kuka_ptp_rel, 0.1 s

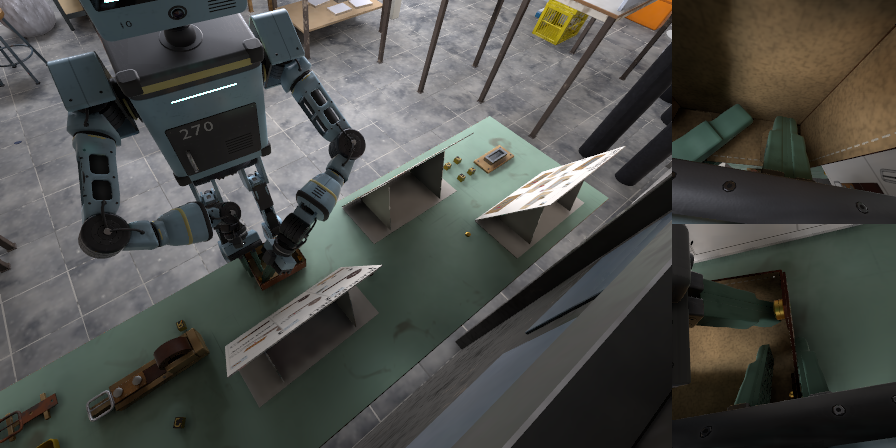R joints 80 22 -117 111 13 -78 -73, 414 -68 818, 66 4 -75, 12 -99 5, 24. L joints 67 21 -86 84 70 -39 -26, 457 -52 820, 13 -63 -76, 99 11 8, 0. Torso joints 499. Base. Camera 928 -101 1795, -46 30 -83, 50 86 3

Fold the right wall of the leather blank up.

R: PTP_REL {A1 0.01, A2 0.03, A3 0.00, A4 -0.07, A5 0.03, A6 0.12, A7 -0.03}
R: GRIP(14.4)
L: PTP_REL {A1 -0.12, A2 0.68, A3 0.13, A4 0.28, A5 0.71, A6 0.17, A7 -0.94}
L: GRIP(27.0)
